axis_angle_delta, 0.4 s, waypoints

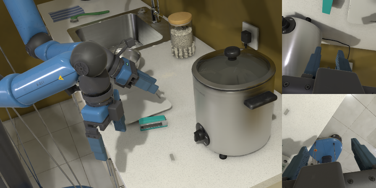R 616 -165 190, 0 0 -100, 0 -100 0, 94. L 598 142 147, 67 36 -65, -50 87 -4, 35. Camera 1003 -679 726, -40 73 -55, 91 38 -15

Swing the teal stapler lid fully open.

right position: 0.1 0.0 0.0
left position: -0.1 0.0 -0.1; rotation: 0.69 0.08 -0.72 3.0
